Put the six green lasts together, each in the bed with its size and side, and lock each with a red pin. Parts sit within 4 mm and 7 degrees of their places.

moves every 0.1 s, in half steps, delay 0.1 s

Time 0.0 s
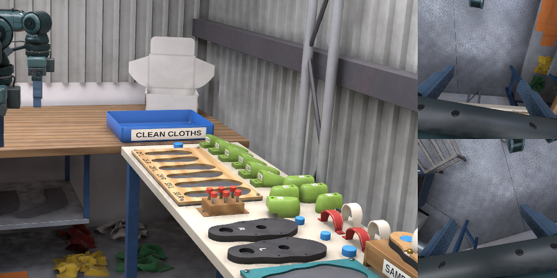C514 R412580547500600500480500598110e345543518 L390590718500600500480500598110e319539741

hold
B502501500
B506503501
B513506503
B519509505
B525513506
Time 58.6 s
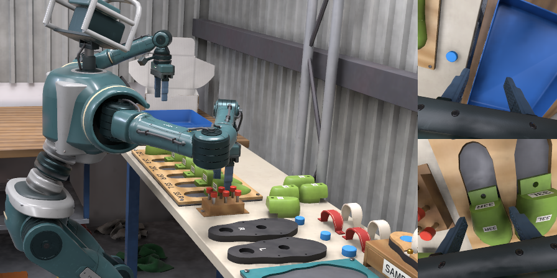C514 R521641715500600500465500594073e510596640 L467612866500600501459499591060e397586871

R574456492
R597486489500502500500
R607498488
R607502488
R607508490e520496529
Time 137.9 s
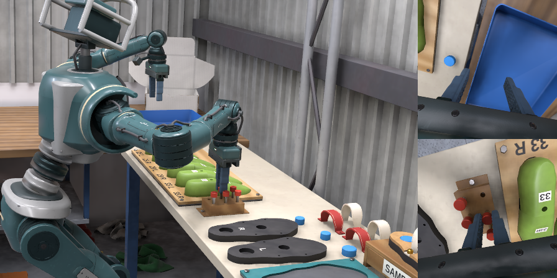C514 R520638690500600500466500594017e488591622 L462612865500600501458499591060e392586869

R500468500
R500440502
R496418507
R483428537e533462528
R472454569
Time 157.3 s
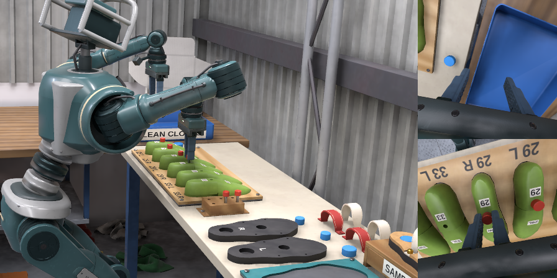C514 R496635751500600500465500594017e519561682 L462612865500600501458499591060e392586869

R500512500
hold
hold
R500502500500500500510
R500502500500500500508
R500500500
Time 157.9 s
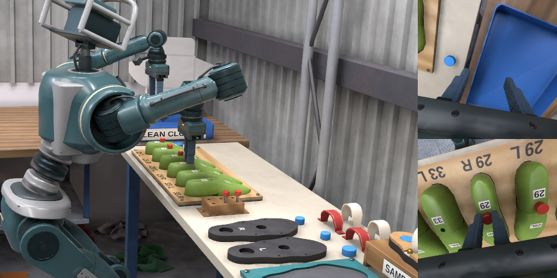C514 R496637751500600501465500594020e519562682 L462612865500600501458499591060e392586869

hold
R500490498
R503478497e492482492
R510470476e489484467
R524472442
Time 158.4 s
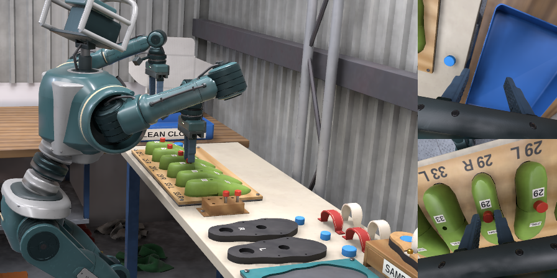C514 R496635751500600501465500594025e518561681 L462612865500600501458499591060e392586869

R534482415
R539494402498502502500
R542498399
R542500397e459540384
R540502396e449544390
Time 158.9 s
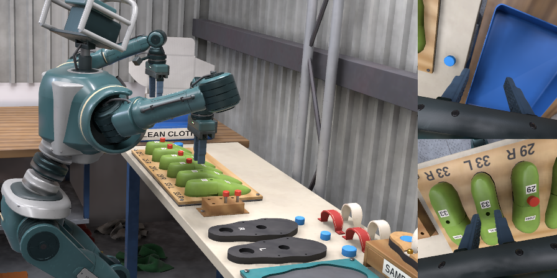C514 R505631729500600500466500594025e513566654 L462612865500600501458499591060e392586869

R540502396e442554394
R542500399e438558410
R542500399
R542502399
R541506403
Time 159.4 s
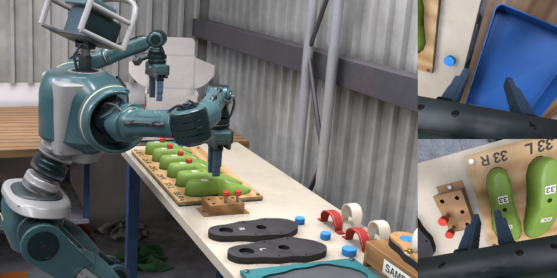C514 R515631700500600500466500594025e496581628 L462612865500600501458499591060e392586869

R533510419
R523510446
R515506469
R507502487500500500500
hold
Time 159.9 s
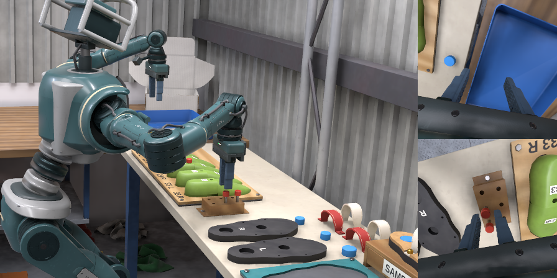C514 R522633682500600500466500594025e484593619 L462612865500600501458499591060e392586869

hold
R500510500
R502520500
R502524502
R500524500
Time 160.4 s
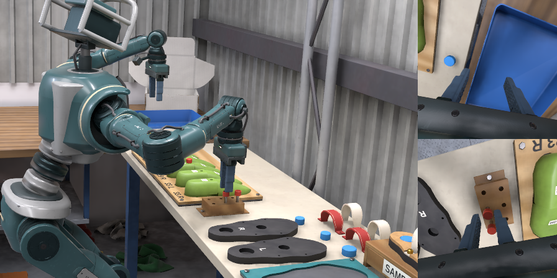C514 R523635681500600500466500594025e483594619 L462612865500600501458499591060e392586869

R500516500
hold
hold
R500500500500500500475
hold
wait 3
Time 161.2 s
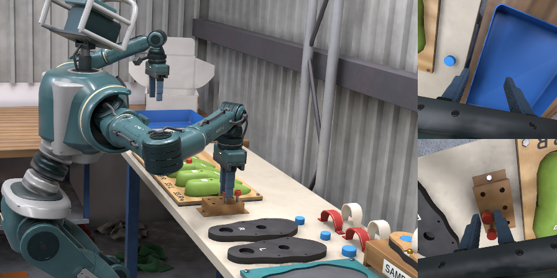C514 R523638682500600500466500594025e483594619 L462612865500600501458499591060e392586869

hold
hold
hold
R500498500
R500484500
R500468500
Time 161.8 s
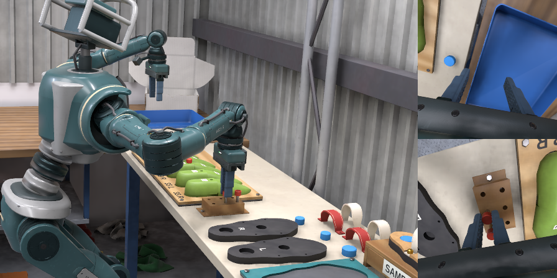C514 R523638682500600500466500594017e483594619 L462612865500600501458499591060e392586869

R500442502
R499422506
R489428530
R479450557
R474474576e546440541
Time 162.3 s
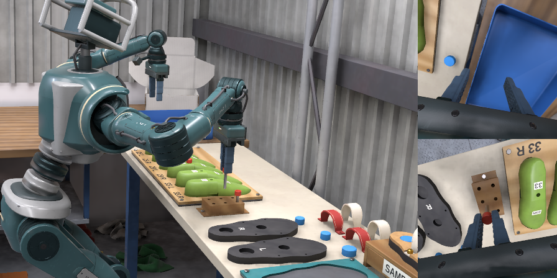C514 R521622686500600500466500594017e487589621 L462612865500600501458499591060e392586869

R472492588
R469498591500500500500
R469502591
R469502591
R469502591
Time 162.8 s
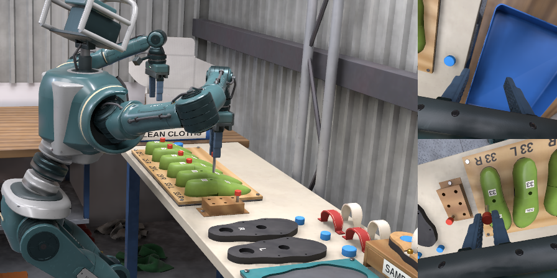C514 R514619711500600499466501594017e501573635 L462612865500600501458499591060e393586869

R471508590e537450582
R473514582
R480514561
R489514541
R496508519500500500500
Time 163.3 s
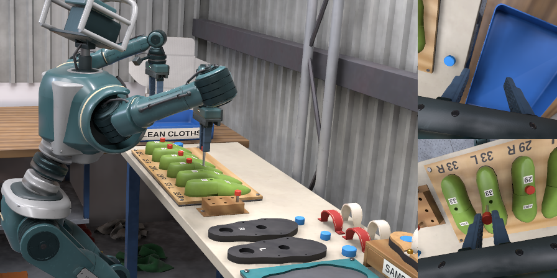C514 R507622731500600499466501594017e511561656 L462612865500600501458499591060e392586869

hold
hold
hold
hold
R497506497502500500500
R493514494
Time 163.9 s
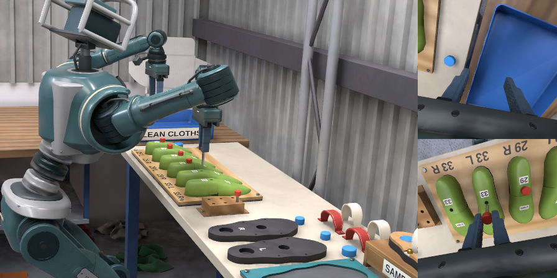C514 R507623733500600499466501594017e512561659 L462612865500600501458499591060e392586869

R495518495
R498518500
R500526500
R500534500
R500540500
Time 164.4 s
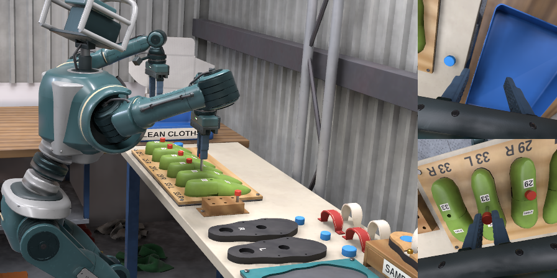C514 R506629732500600500466500594017e513563658 L462612865500600501458499591060e392586869

R500540500500500498500
R500532500
R500522500
R500512500
hold
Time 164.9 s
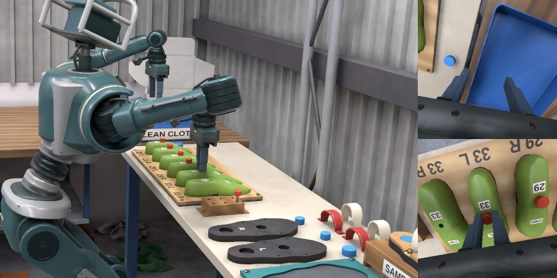C514 R506637732501600500466500594017e515567659 L462612865500600501458499591060e392586869

hold
R500500500500500500510
R500500500500500500508
hold
hold
R502492498
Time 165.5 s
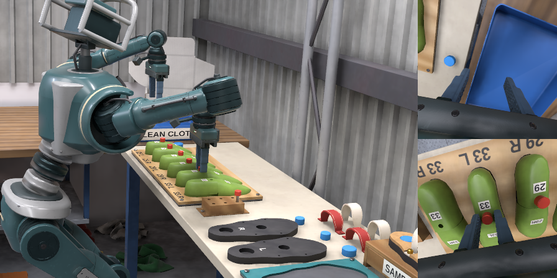C514 R506637732500600500466500594025e515567659 L462612865500600501458499591060e392586869

R503480497e494490492
R511472480e484490472
R525472452
R536480432
R543492421
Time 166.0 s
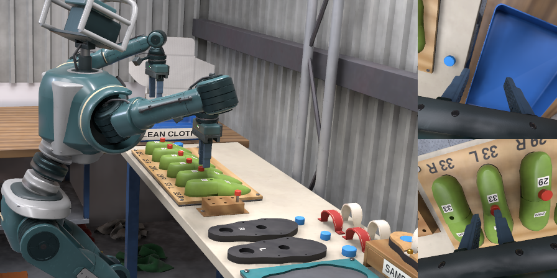C514 R508632727501600500466500594025e512567652 L462612865500600501458499591060e392586869

R545500420500500502500
R545500420
R545500418
R543502420
R543504420
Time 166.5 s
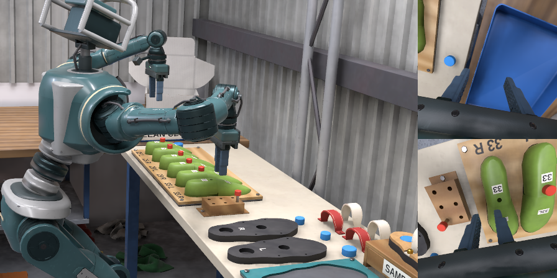C514 R520631705500600500466499594025e500579632 L462612865500600501458499591060e392586869

R544506422
R538508433
R525510454
R514506474
R506502491
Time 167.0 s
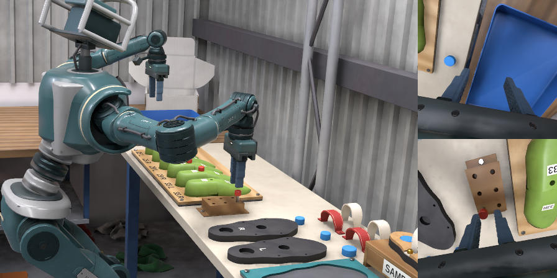C514 R530633686500600500466500594025e490588623 L462612865500600501458499591060e392586869

hold
hold
R500510502
R500520502
R500524500
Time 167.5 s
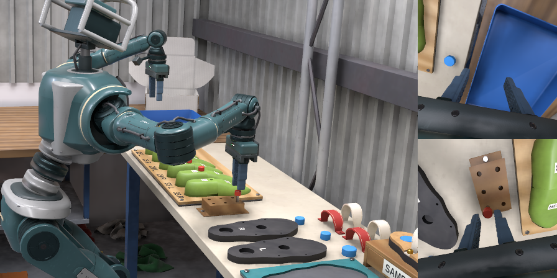C514 R531634684500600500466500594025e489589622 L462612865500600501458499591060e393586869

R500524500
R500516500
hold
hold
R500498500500500500475
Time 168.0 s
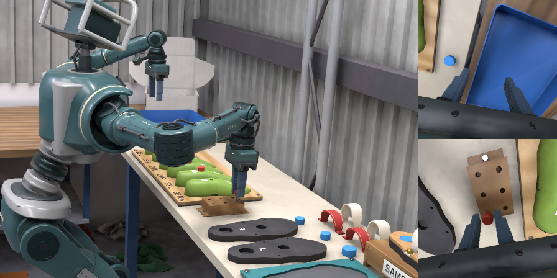C514 R530639684500600500466500594025e489590622 L462612865500600501458499591060e393586869

hold
hold
hold
R500498500
R500486500
R500468502
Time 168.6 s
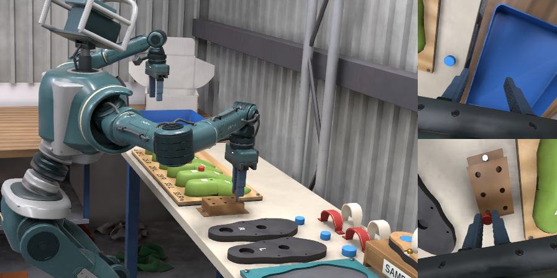C514 R530638684500600500466500594017e489590622 L462612865500600501458499591060e393586869

R500440502
R497422505e508476508
R484430527e515464514
R468450550
R456474568
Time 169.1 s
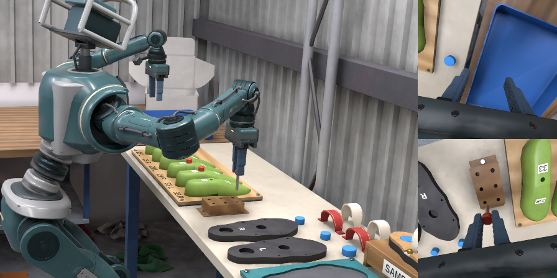C514 R529623687500600500466500594017e491584624 L462611865500600501458499591060e392586869

R451492579
R451506579
R454510574e531458544
R465512556
R479512536
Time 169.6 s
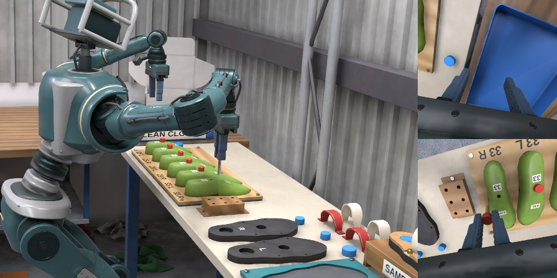C514 R517621708500600499466501594017e501573635 L462612865500600501458499591060e392586869

R490508516
R497502505
hold
hold
R497510495
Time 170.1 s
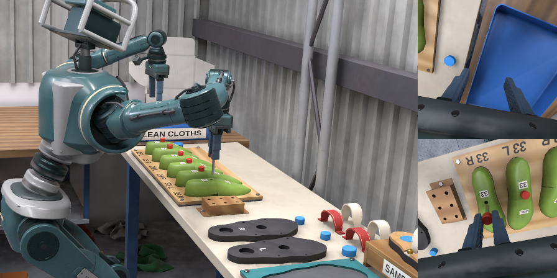C514 R514622713500600500466500594017e503571638 L462612865500600501458499591060e393586869

R494518492500500498500
R495520495
R498520500
R500526500
R502534500
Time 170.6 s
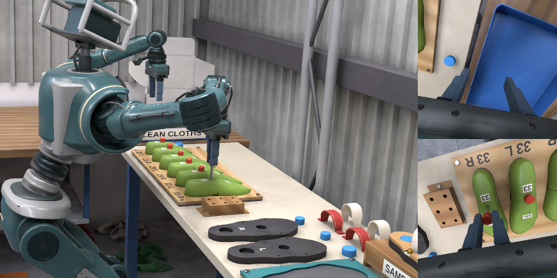C514 R513627712501600500466500594017e503573637 L462612865500600501458499591060e392586869

R500540500
R500540500
R500532500
R500522500
hold
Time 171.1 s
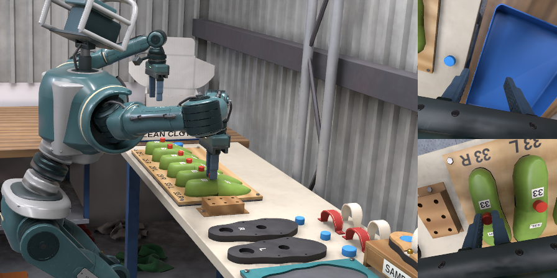C514 R513637712500600500466500594017e504576637 L462612865500600501458499591060e392586869

R502502500
hold
hold
R500500500500500500510
R500500500500500500508
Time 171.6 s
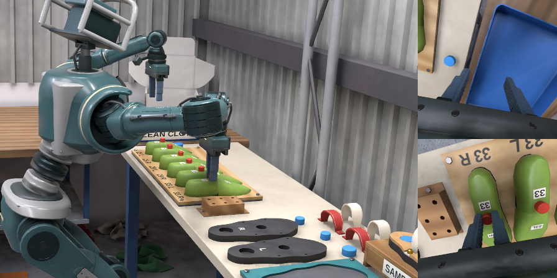C514 R513637712500600500466500594017e504576637 L462612865500600501458499591060e392586869

hold
hold
R500498500
R500486500
R500468500
R500440500e492474500
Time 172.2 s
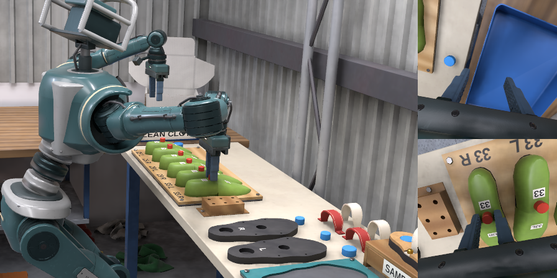C514 R513636712500600500466500594025e504576637 L462612865500600501458499591060e392586869

R500416498
R499404494
R504408484500500500535
R515432454
R524464423
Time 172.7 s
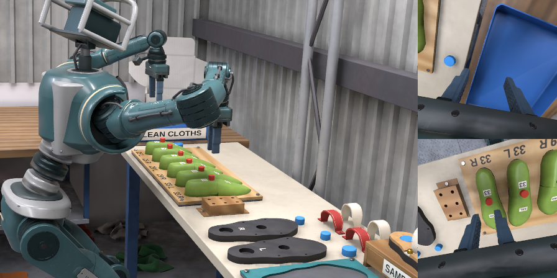C514 R513614710501600500466500594027e501570636 L462612865500600501458499591060e392586869

R530488406
R530498402
R530506406
R528510412
R521512433
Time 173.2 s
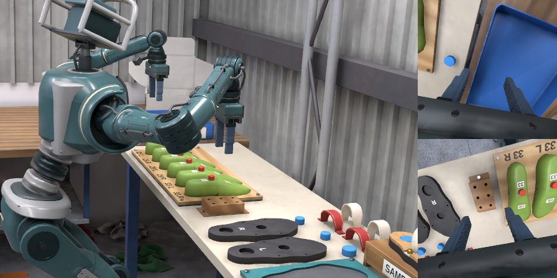C514 R520609686501600501466500594060e490584623 L462612865500600501458499591060e392586869

R514510458
R506506481
hold
hold
hold
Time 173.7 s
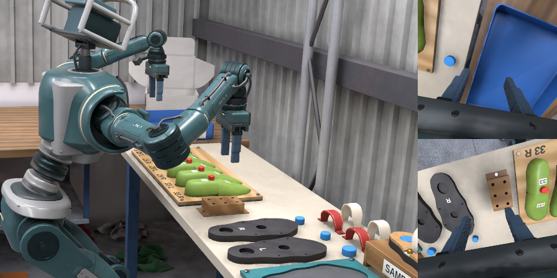C514 R523611676501600500466500594060e485590620 L462612865500600501458499591060e392586869

hold
hold
hold
hold
hold
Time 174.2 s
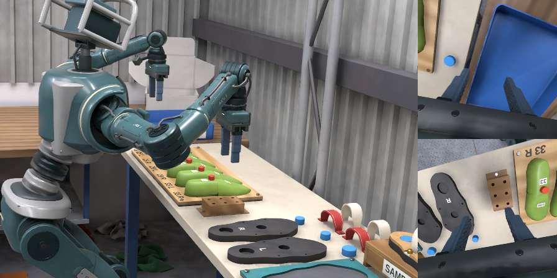C514 R523611676501600500466500594060e485590620 L462612865500600501458499591060e392586869

hold
hold
hold
hold
hold
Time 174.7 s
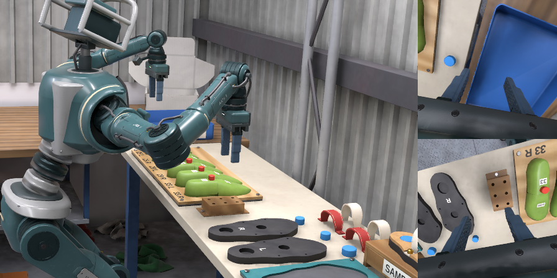C514 R523611676501600500466500594060e485590620 L462612865500600501458499591060e392586869

done
